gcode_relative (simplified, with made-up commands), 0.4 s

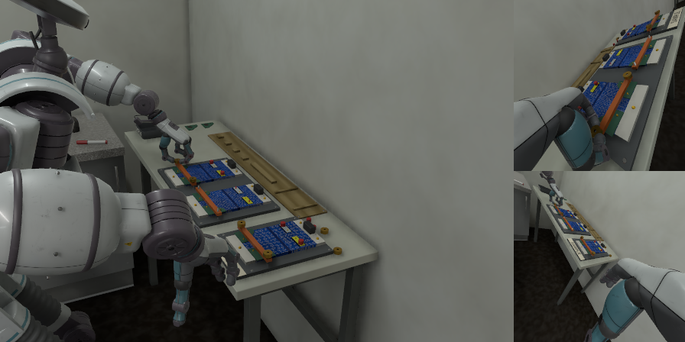R 296 -532 195, 0 0 -100, 83 56 1, 119, tips 21 -14 152, 30 130 154, 6 130 155. L 541 444 21, 0 1 -100, -82 57 1, 7, tips 26 -38 133, 27 -75 135, 9 -56 78. Base. Camera 41 -1286 824, 39 82 -42, 91 -42 2

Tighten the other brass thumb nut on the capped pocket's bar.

T2 G91 G1 X0.6 Y-2.0 Z0.0 A-0.1 B0.1 C-24.9 S0.0
T2 M100 (thumb) 0.0 1.1 0.6
